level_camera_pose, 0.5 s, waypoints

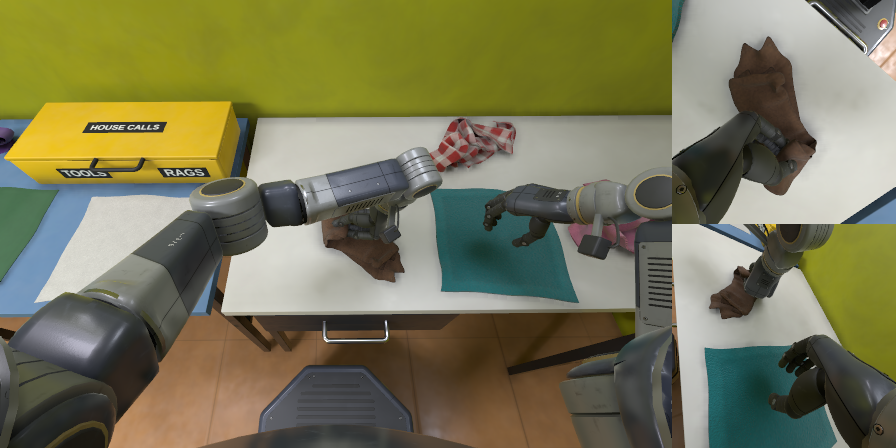R 329 517 301, 0 100 0, -71 0 70, 40, tips 15 19 125, 21 75 125, 4 74 125, -13 75 122, -28 77 109. L 12 589 359, -83 50 24, -48 -87 13, 5, tips 17 -32 125, 22 -53 126, 3 -52 126, -13 -48 122, -27 -49 109. Base. Head 0 58. Camera 1405, 0 85 53, 100 0 0
R582629325500600500429500570040t500500500i500500500m500500500r500500500l500500500 L503647340417550524452413513005t500500500i500500500m500500500r500500500l500500500 B500500500 E500500

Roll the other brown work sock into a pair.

Rm500501500 L506648338421550537455413521000t501474491i497513495m501508496r501500499 B500499500
